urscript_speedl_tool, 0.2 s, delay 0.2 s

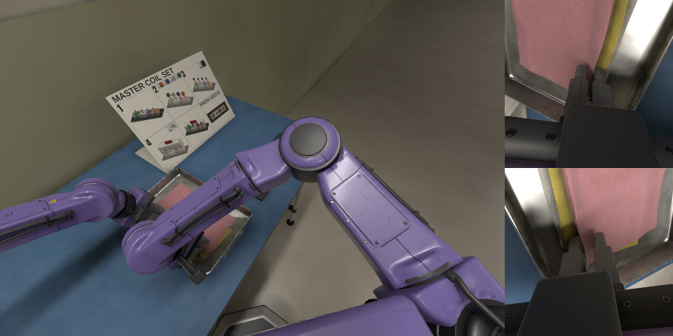R -142 573 207, 23 91 35, 50 -42 75, 15. L -292 574 306, 24 91 35, -50 42 -76, 8. Base. Head -12 50. Camera 603, 0 77 64, 100 0 0

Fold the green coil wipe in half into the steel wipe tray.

speedl(in_tool([-0.001, 0.002, -0.002, 0.00, 0.00, 0.00]), a=5) # right
rq_move(215) # right
speedl(in_tool([-0.002, -0.003, -0.007, 0.00, 0.00, 0.00]), a=5) # left
rq_move(215) # left
set_base([0.000, 0.000, 0.00])
set_head([0.00, 0.00])
